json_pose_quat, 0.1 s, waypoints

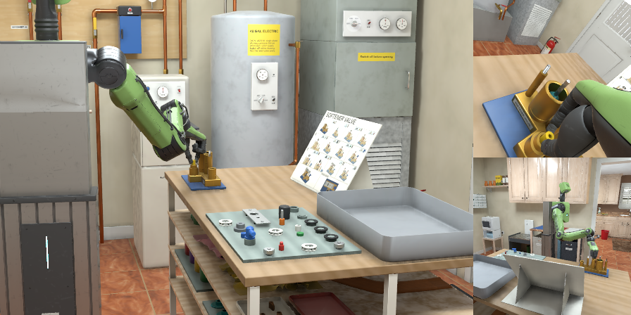R 558 -455 914, 1 -2 -100, 54 -84 2, 3, tips 14 33 124, 16 58 126, 7 44 66, -10 41 59. Base. Camera -2006 -235 1401, 97 -14 -18, -15 -99 0
{"arm": {"position": [0.558, -0.455, 0.914], "rotation": [0.010, 0.960, 0.281, 0.002], "gripper": 0.003, "thumb": [0.014, 0.033, 0.124], "index": [0.016, 0.058, 0.126], "middle": [0.007, 0.044, 0.066], "ring": [-0.010, 0.041, 0.059]}, "base": [0.000, 0.000, 0.000]}

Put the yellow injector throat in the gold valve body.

{"arm": {"position": [0.558, -0.456, 0.914], "rotation": [0.009, 0.960, 0.280, -0.005], "gripper": 0.000, "thumb": [0.014, 0.038, 0.123], "index": [0.017, 0.052, 0.123], "middle": [0.006, 0.044, 0.067], "ring": [-0.010, 0.041, 0.060]}}
